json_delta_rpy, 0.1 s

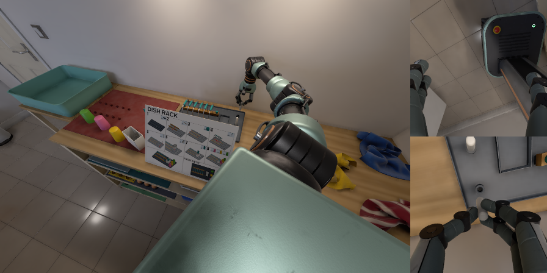R 372 -753 977, 5 1 -100, 97 23 5, 1, tips 0 -8 145, 12 11 146, -12 9 146. L 145 259 788, -5 -4 -100, -15 -99 4, 126, tips 0 75 145, 12 -74 147, -12 -74 147. Base. Head -50 51. Camera 99 -60 1522, 40 -48 -78, -77 -64 0

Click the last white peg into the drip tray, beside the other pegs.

{"right": {"position": {"x": 0.6, "y": 1.5, "z": -2.3}}}
